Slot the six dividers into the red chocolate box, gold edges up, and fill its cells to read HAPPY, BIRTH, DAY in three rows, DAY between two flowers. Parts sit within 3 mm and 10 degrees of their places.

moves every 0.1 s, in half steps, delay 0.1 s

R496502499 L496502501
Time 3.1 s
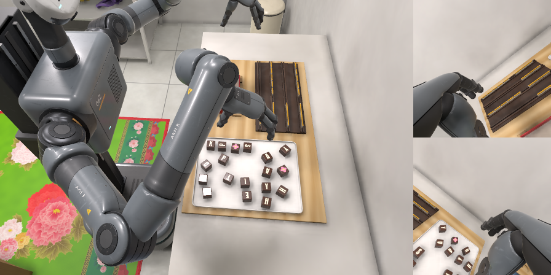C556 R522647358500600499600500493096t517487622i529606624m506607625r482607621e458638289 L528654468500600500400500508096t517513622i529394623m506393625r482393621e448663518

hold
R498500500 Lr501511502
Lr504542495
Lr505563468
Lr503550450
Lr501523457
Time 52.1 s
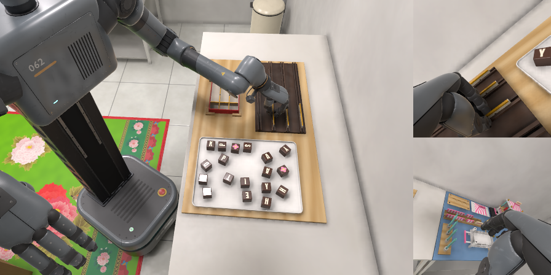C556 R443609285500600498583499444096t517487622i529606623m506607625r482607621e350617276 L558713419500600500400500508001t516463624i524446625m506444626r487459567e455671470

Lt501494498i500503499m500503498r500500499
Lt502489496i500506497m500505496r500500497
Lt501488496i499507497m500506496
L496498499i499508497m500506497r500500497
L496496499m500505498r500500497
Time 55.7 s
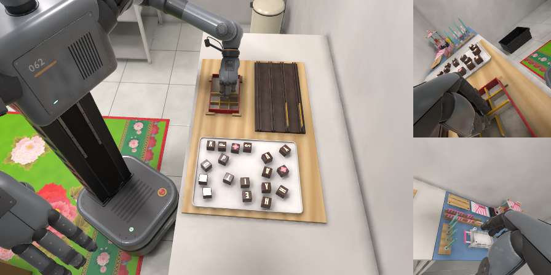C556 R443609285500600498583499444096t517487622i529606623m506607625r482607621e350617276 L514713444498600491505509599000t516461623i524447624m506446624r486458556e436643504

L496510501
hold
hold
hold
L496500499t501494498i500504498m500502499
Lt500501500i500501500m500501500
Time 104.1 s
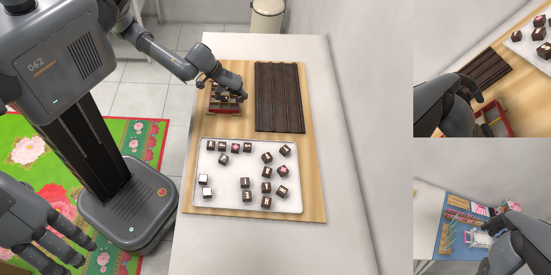C556 R443609285500600498583499444096t517487622i529606623m506607625r482607621e350617277 L521708426500600499401500510022t518480608i526428609m506456574r487460566e423666485

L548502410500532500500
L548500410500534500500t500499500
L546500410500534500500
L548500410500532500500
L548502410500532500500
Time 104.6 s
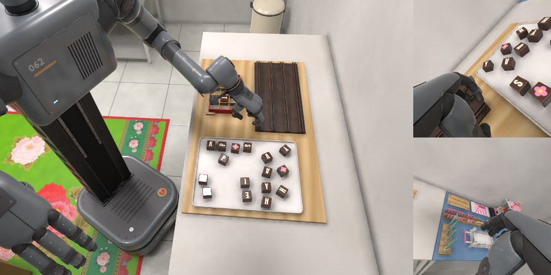C556 R443609285500600498583499444096t517487622i529606623m506607625r482607621e350617277 L535708401500600500408500540021t518479608i526428609m506456575r487460566e449669477

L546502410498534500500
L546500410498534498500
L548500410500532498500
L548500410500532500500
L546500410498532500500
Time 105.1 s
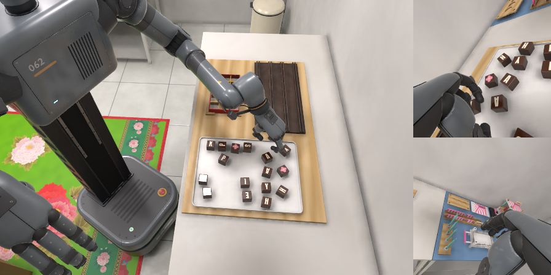C556 R443609285500600498583499444096t517487622i529606623m506607625r482607621e350617277 L550708377500600501425499566021t518479608i526428609m506456575r487460566e471667461

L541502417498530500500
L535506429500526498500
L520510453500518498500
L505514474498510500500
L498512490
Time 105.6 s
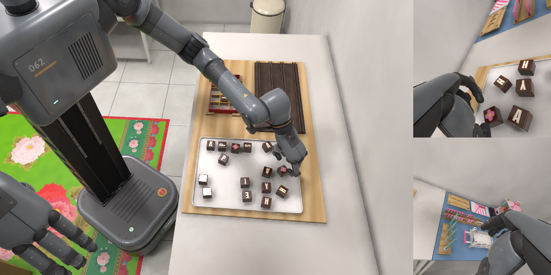C556 R444609284500600498583499444096t517487622i529606623m506607625r482607621e350617277 L558710361500600500440499580021t518479608i526428609m506456575r487460566e482662448

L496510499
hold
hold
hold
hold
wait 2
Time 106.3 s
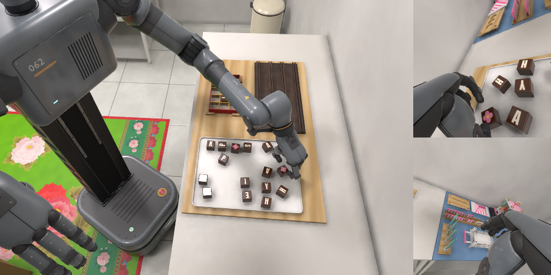C556 R443609285500600498583499444096t517487622i529606623m506607625r482607621e350617277 L558711361500600500440500580021t518479608i526428609m506456575r487460566e482662448

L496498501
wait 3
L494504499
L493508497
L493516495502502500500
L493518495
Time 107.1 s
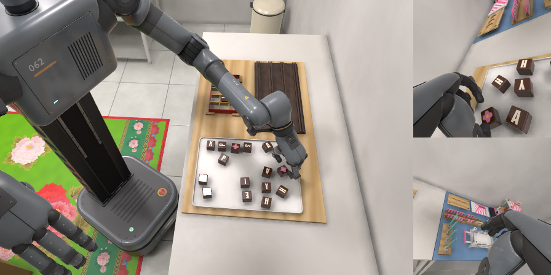C556 R443609285500600498583499444096t517487622i529606623m506607625r482607621e350617277 L558712361500600500440500580021t518479608i526428609m506456575r487460566e482663447

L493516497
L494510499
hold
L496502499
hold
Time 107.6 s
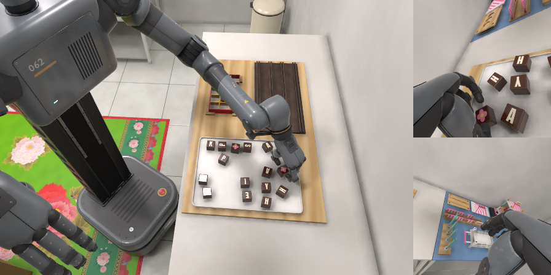C556 R443609285500600498583499444096t517487622i529606623m506607625r482607621e350617277 L558715360500600500441500581021t518479608i526428609m506456575r487460566e482663446

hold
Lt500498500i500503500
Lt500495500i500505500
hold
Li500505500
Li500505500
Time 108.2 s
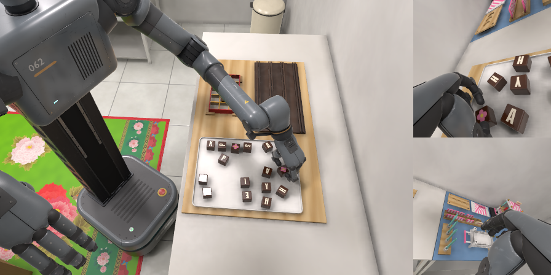C556 R443609285500600498583499444096t517487622i529606623m506607625r482607621e350617277 L558715360500600500441500581014t518475608i526432609m506456575r487460566e482663446

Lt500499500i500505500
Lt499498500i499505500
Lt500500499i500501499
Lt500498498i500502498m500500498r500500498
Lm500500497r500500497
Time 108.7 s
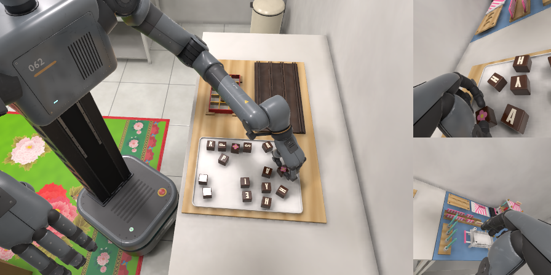C556 R443609285500600498583499444096t517487622i529606623m506607625r482607621e350617277 L558715360500600500441500581012t517475608i525437609m506456575r487460566e482663446

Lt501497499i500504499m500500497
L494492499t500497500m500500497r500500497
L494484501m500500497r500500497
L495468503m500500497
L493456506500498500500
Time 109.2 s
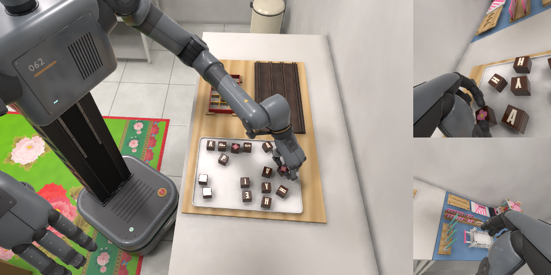C556 R443609285500600498583499444096t517487622i529606623m506607625r482607621e350617277 L558712360500600500441500581011t517474608i525436609m506456570r487460561e482662447

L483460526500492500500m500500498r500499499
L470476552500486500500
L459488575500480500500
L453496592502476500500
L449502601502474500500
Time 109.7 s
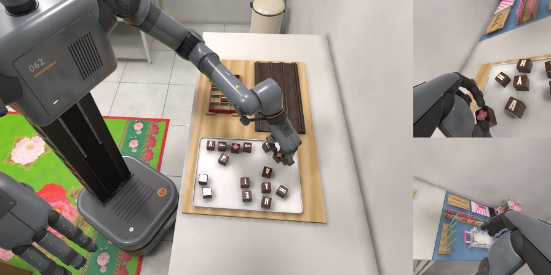C556 R443609284500600498583499444096t517487622i529606623m506607625r482607621e350617277 L552705373500600500431500573011t517474608i525436609m506456567r487459560e473665462

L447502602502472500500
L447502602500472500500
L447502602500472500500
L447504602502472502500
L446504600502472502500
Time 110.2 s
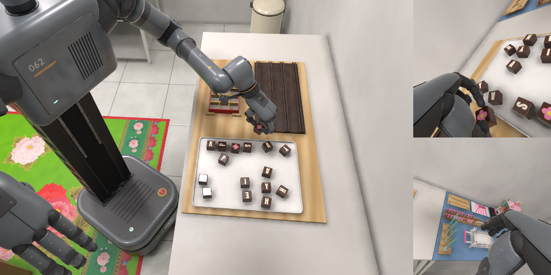C556 R443609285500600498583499444096t517487622i529606623m506607625r482607621e350617277 L539704402500600499415501552011t517474608i525436609m506456567r487459560e451665482

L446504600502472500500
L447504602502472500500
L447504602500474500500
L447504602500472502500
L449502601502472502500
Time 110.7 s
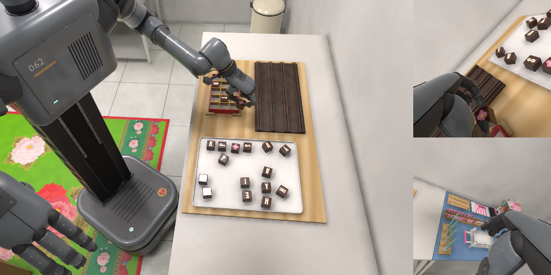C556 R443609285500600498583499444096t517487622i529606623m506607625r482607621e350617277 L525705430500600499404501528011t517474608i525436609m506456567r487459560e424659492

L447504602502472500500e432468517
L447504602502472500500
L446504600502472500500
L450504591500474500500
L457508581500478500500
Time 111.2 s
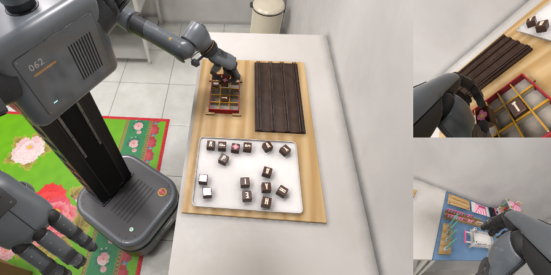C556 R443609285500600498583499444096t517487622i529606623m506607625r482607621e350617276 L512705457500600500400500501011t517474608i525436609m506456567r487459560e399649493

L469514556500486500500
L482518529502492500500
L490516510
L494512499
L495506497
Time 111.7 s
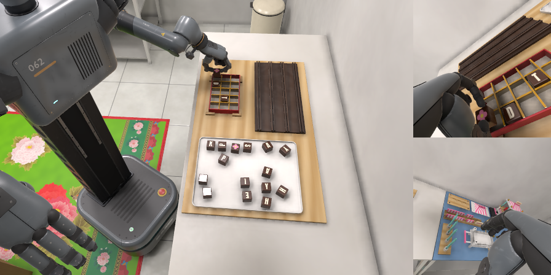C556 R444609285500600498583499444096t517487622i529606623m506607625r482607621e350617276 L507708468500600500400501491011t517474608i525436609m506456567r487459560e393647490

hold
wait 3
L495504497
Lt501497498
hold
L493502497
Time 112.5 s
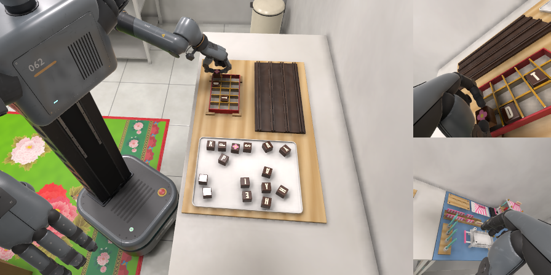C556 R443609285500600498583499444096t517487622i529606623m506607625r482607621e350617277 L508708468500600501400501492011t518474608i525436610m506456567r487459560e393648490

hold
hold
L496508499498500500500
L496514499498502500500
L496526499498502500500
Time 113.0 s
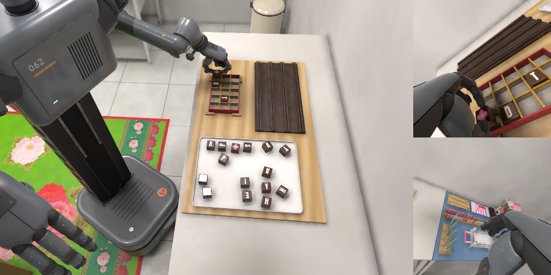C556 R443609285500600498583499444096t517487622i529606623m506607625r482607621e350617276 L508709468500600500400500492011t518474608i525436610m506456567r487459560e393648490

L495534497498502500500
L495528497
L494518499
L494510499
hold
